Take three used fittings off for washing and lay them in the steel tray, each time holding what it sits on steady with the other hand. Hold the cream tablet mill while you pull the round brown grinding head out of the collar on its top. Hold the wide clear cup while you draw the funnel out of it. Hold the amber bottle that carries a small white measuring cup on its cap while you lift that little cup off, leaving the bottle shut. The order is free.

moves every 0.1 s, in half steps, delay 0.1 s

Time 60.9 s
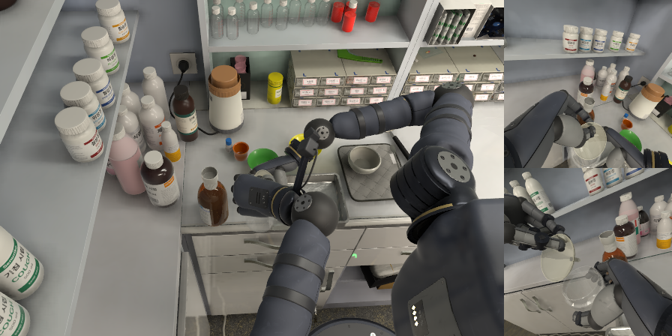C553 R509684362483553417402500520065t515508624i521587626m504589625r487587622l473585610e619648411 L505656363508571570599500489000t514461624i517446624m507456566r490458559l479460553e506629249

R500500504 L504500497501502503500
R505500525500506500500 L521500491502508505500
R508500549500514500500 L540502485501516507500
R510498566500520500500 L558514488503524511500
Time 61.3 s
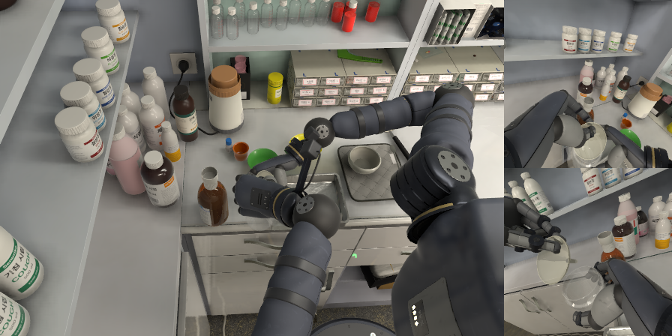C553 R509684366480553417403500523065t515508624i521587626m504589625r488587621l473585610e622648409 L508656362509571570599502485000t514461624i517446624m507456566r490458559l479460553e505630247

R512498575500522500500 L570530496505528512500t503496499e498520490
R512500579500522500500 L570548508505532512500e503538499
R510500580500522500500 L567560520506534510500e511578506
R510502580500522500500 L564570529508534506500e521616507
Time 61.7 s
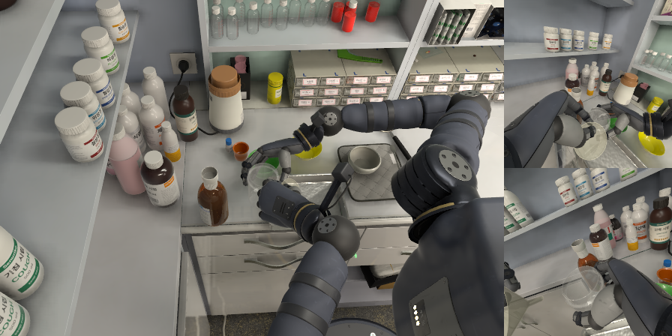C553 R511684381468553421407500537065t515508624i521587626m504589625r488587621l473585610e627649405 L521662362516570570594511467000t515461624i517446624m507456566r490458559l479460553e505634246

R510500578500522500500 L561572535511534506500e535628507
R511498576500522500500 L561572539512534507500e547626509
R511498576500522500500 L560572541511534506500t503494498i501504499r500500499e555616511
R510500578500522500500 L558570540512532504500t503493498i501505499m500499499r500500498l500499499e560600511
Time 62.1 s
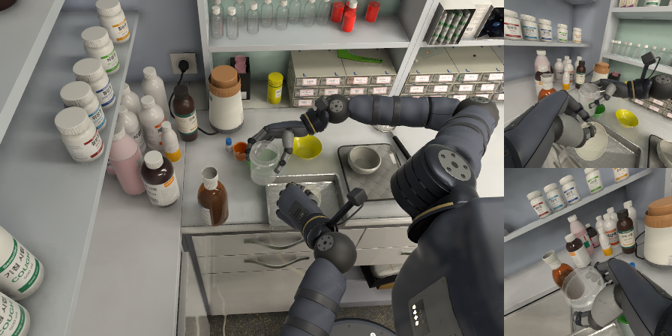C553 R512684398456552427414500552065t515508624i521587626m504589625r488587621l473585610e631650402 L535677369531566568582518445000t515461624i517446624m507456566r490458559l479460553e512660248

R510500578500524500500 L554566540514530503500t503492497i501507498m500499498r500499498e552572514
R510500578500524500500 L542566532512524502500t503491497i501508497l500499498e536544513
R511500576500522500500 L528566520506516501500t502490496i501509496m500500498r500499499e525530509
R510500575500522500500 L512564507503508499500e522526501
